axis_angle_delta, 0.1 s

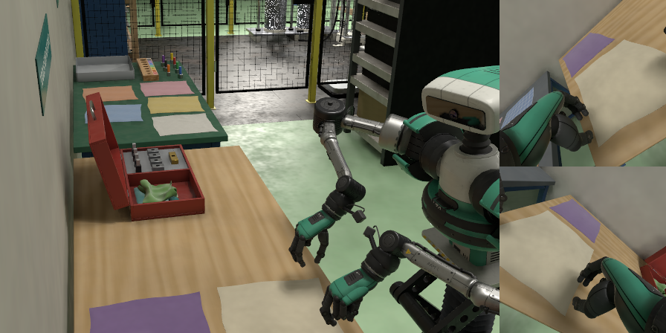R 432 -90 78, 1 0 -100, 100 0 1, 28, tips 15 25 124, 23 68 125, 6 69 125, -10 40 66, -21 39 60. L 444 151 77, -1 -1 -100, -100 6 1, 28, tips 15 -25 125, 24 -68 125, 6 -68 125, -10 -40 66, -22 -39 60. Base. Camera 957 1157 951, -25 -88 -41, -96 26 2

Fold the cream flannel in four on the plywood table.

right position: -0.2 0.0 -0.5; rotation: 0.00 0.02 -1.00 0.5; gripper: 2.8; thumb: 0.0 0.0 0.0; index: 0.0 0.0 0.0; middle: 0.0 0.0 0.0; little: 0.0 0.0 0.0
left position: -0.3 0.0 -0.5; rotation: 0.13 0.54 -0.83 0.1; gripper: 2.8; thumb: 0.0 0.0 0.0; index: 0.0 0.0 0.0; middle: 0.0 0.0 0.0; ring: 0.0 0.0 0.0; little: 0.0 0.0 0.0
